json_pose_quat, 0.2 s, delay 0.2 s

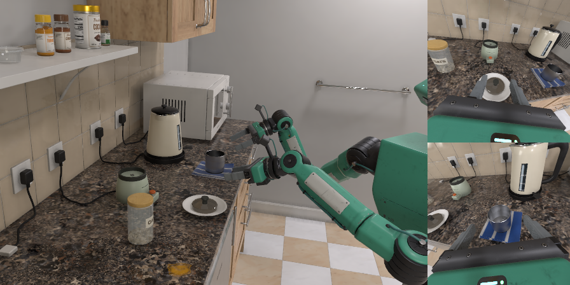R 358 -660 125, 79 -40 -46, -45 -89 1, 110. L 601 -349 157, 44 -82 -37, -88 -47 1, 52. Camera 1306 570 649, -53 -78 -32, -83 55 5
{"right": {"position": [0.358, -0.660, 0.125], "rotation": [0.122, 0.833, -0.195, 0.503], "gripper": 0.110}, "left": {"position": [0.601, -0.349, 0.157], "rotation": [0.292, 0.710, -0.423, 0.481], "gripper": 0.052}}

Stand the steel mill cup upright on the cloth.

{"right": {"position": [0.343, -0.653, 0.150]}, "left": {"rotation": [0.292, 0.710, -0.422, 0.482]}}
